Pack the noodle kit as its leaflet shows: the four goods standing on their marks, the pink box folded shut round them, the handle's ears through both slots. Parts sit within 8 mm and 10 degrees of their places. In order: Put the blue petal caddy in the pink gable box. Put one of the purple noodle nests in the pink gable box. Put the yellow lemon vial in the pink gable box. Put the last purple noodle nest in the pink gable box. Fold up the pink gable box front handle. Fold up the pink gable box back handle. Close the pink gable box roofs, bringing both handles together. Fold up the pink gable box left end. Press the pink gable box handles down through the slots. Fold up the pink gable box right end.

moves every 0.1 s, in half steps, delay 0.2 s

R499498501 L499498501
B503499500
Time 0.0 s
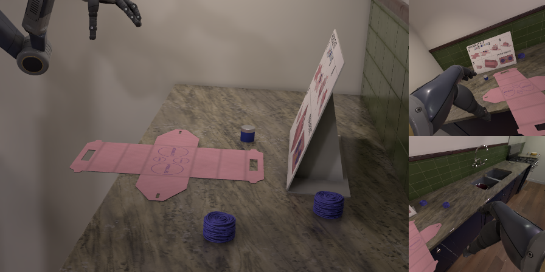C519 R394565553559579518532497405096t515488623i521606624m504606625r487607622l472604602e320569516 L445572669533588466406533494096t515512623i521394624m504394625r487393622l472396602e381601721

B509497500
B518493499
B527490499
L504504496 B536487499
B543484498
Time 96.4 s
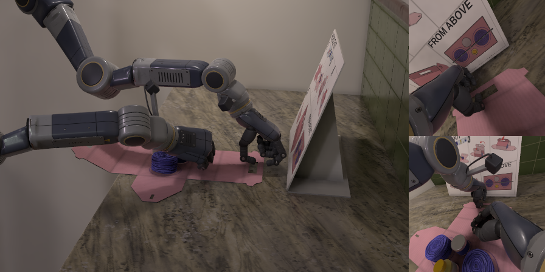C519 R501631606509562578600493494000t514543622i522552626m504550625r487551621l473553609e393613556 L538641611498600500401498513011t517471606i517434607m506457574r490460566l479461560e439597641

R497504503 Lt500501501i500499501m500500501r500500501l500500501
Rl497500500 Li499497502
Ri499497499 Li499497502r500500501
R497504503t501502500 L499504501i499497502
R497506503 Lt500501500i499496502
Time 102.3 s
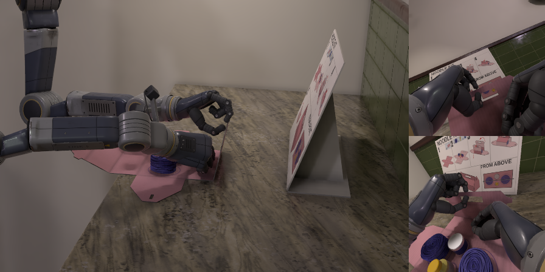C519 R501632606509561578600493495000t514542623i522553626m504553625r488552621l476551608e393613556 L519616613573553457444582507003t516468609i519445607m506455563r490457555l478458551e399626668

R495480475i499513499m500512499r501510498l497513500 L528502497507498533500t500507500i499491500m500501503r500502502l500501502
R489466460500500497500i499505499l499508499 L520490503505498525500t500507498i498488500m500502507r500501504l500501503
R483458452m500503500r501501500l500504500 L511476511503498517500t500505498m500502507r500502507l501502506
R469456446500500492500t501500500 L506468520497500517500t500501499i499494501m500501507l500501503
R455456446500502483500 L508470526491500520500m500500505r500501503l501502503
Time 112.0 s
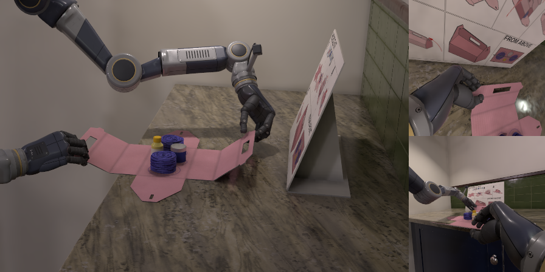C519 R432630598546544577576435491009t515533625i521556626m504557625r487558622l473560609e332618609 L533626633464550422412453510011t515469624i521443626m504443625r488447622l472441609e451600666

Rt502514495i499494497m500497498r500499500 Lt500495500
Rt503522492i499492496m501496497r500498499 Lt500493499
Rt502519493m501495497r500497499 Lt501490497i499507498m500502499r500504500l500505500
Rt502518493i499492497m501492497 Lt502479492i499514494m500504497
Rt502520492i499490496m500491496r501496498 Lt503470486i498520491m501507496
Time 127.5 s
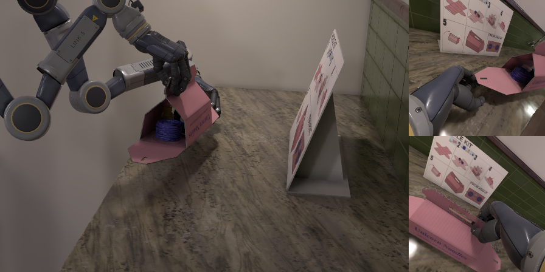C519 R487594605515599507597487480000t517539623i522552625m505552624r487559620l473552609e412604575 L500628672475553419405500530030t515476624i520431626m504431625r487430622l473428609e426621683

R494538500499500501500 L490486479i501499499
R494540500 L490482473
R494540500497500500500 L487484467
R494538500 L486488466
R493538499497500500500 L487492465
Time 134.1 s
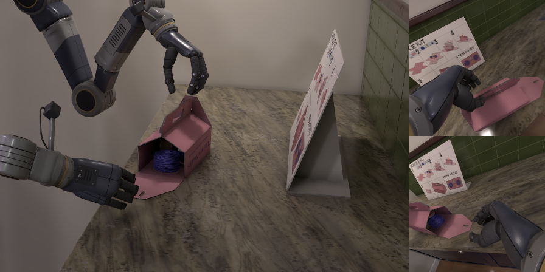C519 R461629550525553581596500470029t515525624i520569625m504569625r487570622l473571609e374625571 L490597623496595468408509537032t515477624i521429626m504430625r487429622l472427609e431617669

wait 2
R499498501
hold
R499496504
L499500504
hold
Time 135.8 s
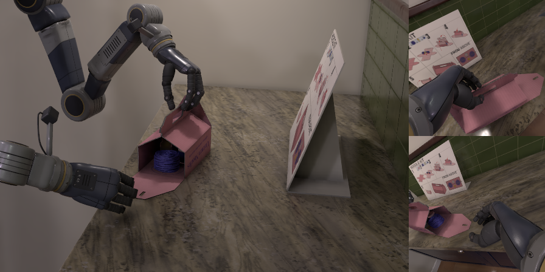C519 R461629550525553581596501470029t515525624i520569625m504569625r487570622l473571609e374625571 L489607620496595468408509537017t515470624i521439625m504437625r487438622l472434610e424621670

Lt500496500i499501499m500505500r500506500l500506500
Lt500496500r500506500l500506500
Lt500496500m500505500l500505500
Lt500496500m500505500
Lt500496500i500499500m500505500r500500499
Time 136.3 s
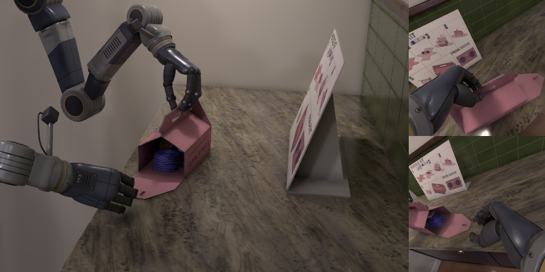C519 R461629550525553581596501470029t515525624i520569625m504569625r487570622l473571609e374625571 L489607620496595468408509537007t515465624i521442625m504444625r487446622l472444610e424621670

Lt500496500m500500499
Lt500494498i500502500m500502499r500502499
Lt502483493i500508497m500505497
Lt503473487i500514495m501509496r501503499
Lt503472486i499514494m501510495r501505498
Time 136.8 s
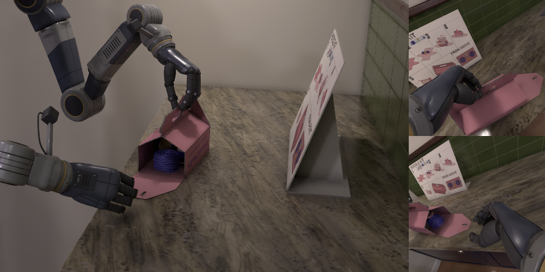C519 R461629550525553581596501470029t515525624i520569625m504569625r487570622l473571609e374625571 L489607620496595468408509537000t515460624i521443625m504446626r487448622l472447610e424621670

L499494501m501510495l501501500
L499474501i499514494
R500498500 L499452501i500515494
L499440501r500501500
L497434500
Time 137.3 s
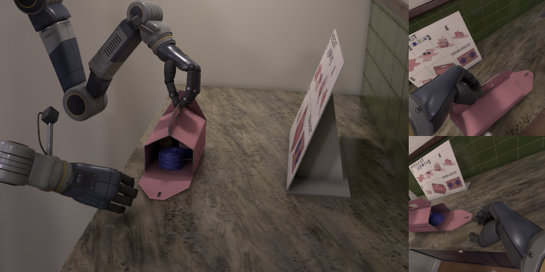C519 R461629550525553581596501470029t515525624i520569625m504569625r487570622l473571609e374625571 L489603620496595468408509537000t516458623i520443625m505448625r488451620l473448610e425620670

L497440500
L499452501
L497474503
L497490503
hold
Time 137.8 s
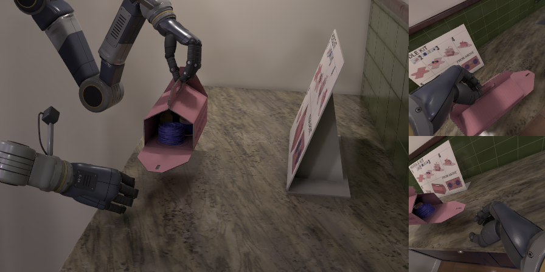C519 R461629550525553581596501470029t515525624i520569625m504569625r487570622l473571609e374625571 L489589620496595468408509537000t517458623i521443625m505448625r487451621l473448610e437612665

hold
R518502507500492500500
R541506516500484500500 Lt501474487r501502499
R554504531500480500500
R552500544500482500500
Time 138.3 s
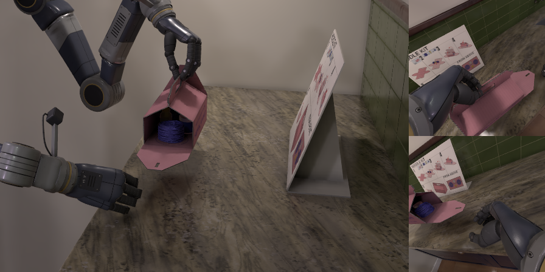C519 R466630551520553583597501476029t515525624i520569625m504569625r487570622l473571609e378623568 L489589620496595468408509537000t517458623i521443625m505448625r488451621l473448610e438612665

R534498548499490499500
R512496544 L497498503
R501486530500500500500 L496508501
R500476517 L496518501
R501478513 L497526500
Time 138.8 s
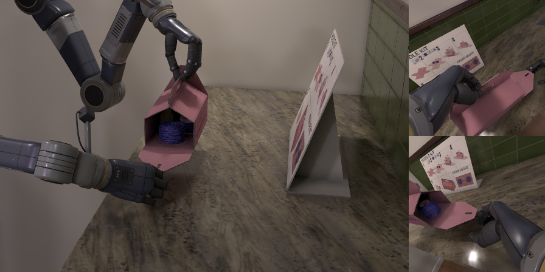C519 R473630562512553584599501485029t515525624i520569625m504569625r487570622l473571609e382622568 L489589620496595468408509537000t517458623i521443625m505448625r488451621l473448610e438612665

R501486516i501501500 L499528501
R501486521 L499530501
R503482528 L499530501
R503484534 L499530501t500475487
R501488535 L499530501
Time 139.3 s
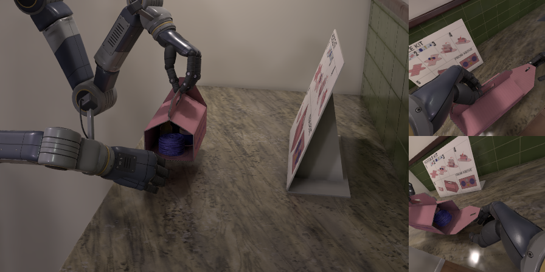C519 R474625566513553584599501485029t515525624i521570625m504569625r487570622l473571609e382622569 L489597620496595468408509537000t517458623i521443625m505448625r488451621l473448610e432616667

R503492537 L497532503
R504494538 L496530501
R504494538 L497520500
R504494535 L499512501
R503490531i500499500
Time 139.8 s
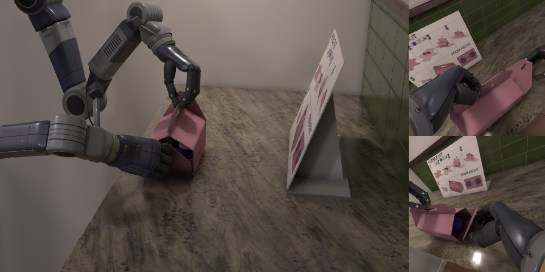C519 R476623576512553584599501485029t515525624i521570625m504569625r487570622l473571609e380623572 L489606620496595468408509537000t516458623i521443625m505448625r488451621l473448610e425620670

R501488527
R500492514
hold
R499498501
hold
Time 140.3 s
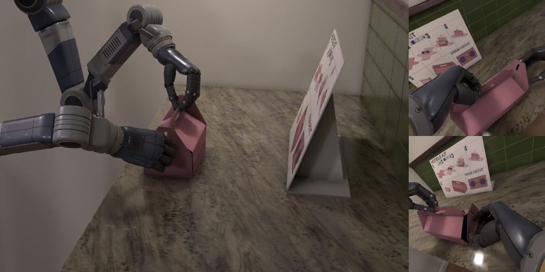C519 R477621582512553584599501485029t515525624i521569625m504569625r487570622l473571609e379624574 L489607620496595468408509537000t516458623i521443625m505448625r488451621l473448610e424621670

R499498504
R501496510
R504494518500498500500i500501500
R504492521 Lt499475488
R503494520
R501496518 L497498500
R498496516
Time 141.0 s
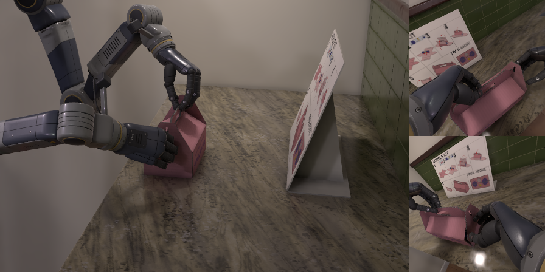C519 R477620585512552584599501486029t515525624i521569625m504569625r487570622l473571609e380624574 L489607620496595468408509537000t516458623i521443625m505448625r488451621l473448610e424621670

R499496513
R500498511
R500498508i500501501
hold
R497498506
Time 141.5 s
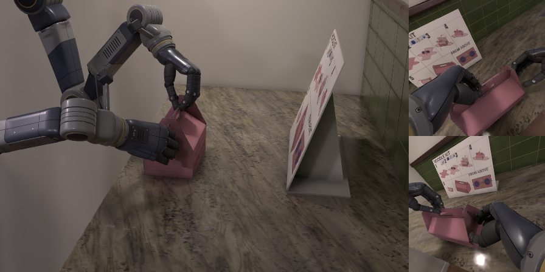C519 R478619588512553584599501485029t515525624i521569625m504569625r487570622l473571609e379624575 L489607620496595468408509537000t516458623i521443625m505448625r488451621l473448610e424621670

hold
R497498503t500495500i501506500m500505500r500504500l500505500 L497500497t500481491i499512495m500507496r500501499
R494494486i501508500r500505500l500506500 L497500497501502499500t500493498i500504499m500502499r500501500
R493486465500500500500i501509500m500505500 Lt500501500i500499500m500499500r500499500l500499500
R492474446497500500500i500503500 Lt500502500i500498500m500498500r500498500l500497500
R492460441490500499500i500499499 L497498500t500503500i500497500m500497500r500496500l500496500
